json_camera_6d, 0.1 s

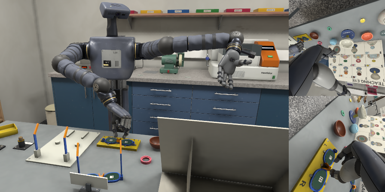R -102 164 859, -12 99 -4, 97 11 -20, 10, tips 15 29 125, 15 64 125, 7 43 74, -10 40 66, -21 39 60. L 368 -83 796, -4 44 -90, 47 -79 -40, 96, tips 15 12 123, 21 -106 124, 4 -106 125, -13 -107 122, -28 -104 102. Base. Camera 462, 0 -96 -29
{"right": {"position": [-0.102, 0.164, 0.859], "rotation": [0.195, 0.067, 0.979, 0.973, 0.112, -0.202], "gripper": 0.010, "thumb": [0.015, 0.029, 0.125], "index": [0.015, 0.064, 0.125], "middle": [0.007, 0.043, 0.074], "ring": [-0.010, 0.040, 0.066], "little": [-0.021, 0.039, 0.060]}, "left": {"position": [0.368, -0.083, 0.796], "rotation": [0.881, 0.438, 0.178, 0.471, -0.786, -0.401], "gripper": 0.096, "thumb": [0.015, 0.012, 0.123], "index": [0.021, -0.106, 0.124], "middle": [0.004, -0.106, 0.125], "ring": [-0.013, -0.107, 0.122], "little": [-0.028, -0.104, 0.102]}, "base": [0.000, 0.000, 0.000]}

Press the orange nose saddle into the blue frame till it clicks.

{"right": {"position": [-0.097, 0.166, 0.857], "rotation": [0.212, -0.080, 0.974, 0.972, 0.115, -0.203], "gripper": 0.010, "thumb": [0.015, 0.029, 0.125], "index": [0.015, 0.064, 0.125], "middle": [0.007, 0.043, 0.073], "ring": [-0.010, 0.040, 0.066], "little": [-0.021, 0.039, 0.060]}, "left": {"position": [0.368, -0.083, 0.796], "rotation": [0.881, 0.438, 0.178, 0.471, -0.785, -0.402], "gripper": 0.096, "thumb": [0.015, 0.012, 0.123], "index": [0.021, -0.106, 0.124], "middle": [0.004, -0.106, 0.125], "ring": [-0.013, -0.107, 0.122], "little": [-0.028, -0.104, 0.102]}, "base": [0.000, 0.000, 0.000]}
